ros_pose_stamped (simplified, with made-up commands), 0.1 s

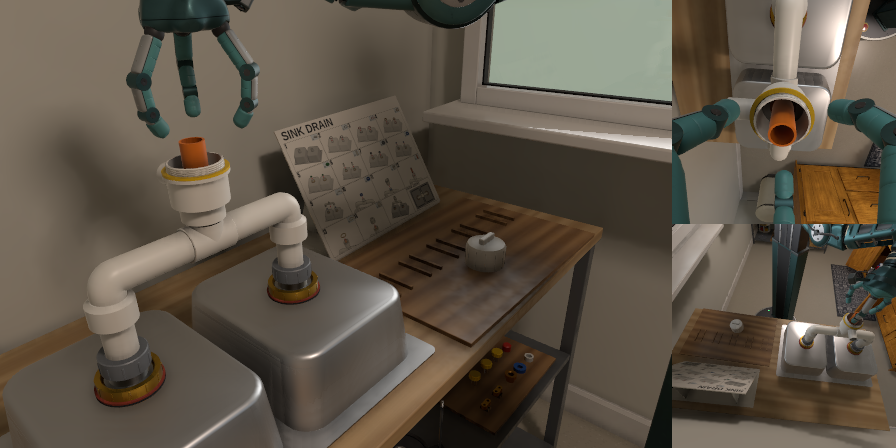R 160 591 414, 0 1 -100, -97 -24 0, 84, tips 0 -51 153, 43 25 152, -44 25 152. Base. Camera -461 506 553, 90 -10 -43, -13 -99 -4
pose: {position: {x: 0.1605, y: 0.5910, z: 0.4143}, orientation: {x: -0.786, y: 0.618, z: 0.002, w: 0.004}}
gripper: {position: 0.0840}
thumb: {thumb_x: 0.0000, thumb_y: -0.0505, thumb_z: 0.1526}
index: {index_x: 0.0433, index_y: 0.0250, index_z: 0.1524}
middle: {middle_x: -0.0436, middle_y: 0.0252, middle_z: 0.1525}
base: {forward: 0.0000, left: 0.0000, turn_left: 0.000}

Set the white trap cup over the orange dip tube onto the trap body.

pose: {position: {x: 0.1820, y: 0.5534, z: 0.4231}, orientation: {x: -0.797, y: 0.604, z: 0.003, w: 0.000}}
gripper: {position: 0.0862}
thumb: {thumb_x: 0.0000, thumb_y: -0.0515, thumb_z: 0.1526}
index: {index_x: 0.0447, index_y: 0.0252, index_z: 0.1524}
middle: {middle_x: -0.0450, middle_y: 0.0254, middle_z: 0.1525}
